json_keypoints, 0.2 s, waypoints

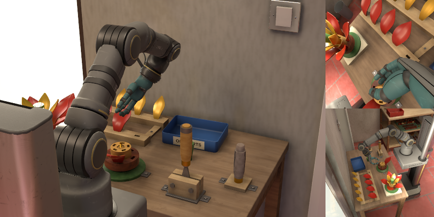R 430 125 959, -92 20 -35, 40 35 -85, 19, tips 13 23 104, 18 55 105, 3 55 105. Base. Camera -697 -588 1592, 80 41 -43, 45 -89 -1
{"arm": {"points": [539.7, 101.3, 1001.1, 421.9, 118.0, 976.1, 437.4, 131.9, 942.9], "thumb": [12.6, 23.4, 104.2], "index": [17.9, 55.3, 105.3], "middle": [3.2, 55.3, 105.4]}, "base": [0.0, 0.0, 0.000]}

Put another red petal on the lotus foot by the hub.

{"arm": {"points": [555.3, 63.3, 996.9, 454.1, 126.3, 972.9, 473.6, 132.6, 939.3], "thumb": [12.8, 24.0, 104.2], "index": [17.9, 55.5, 105.3], "middle": [3.2, 54.9, 105.4]}, "base": [-0.1, -0.1, 0.000]}
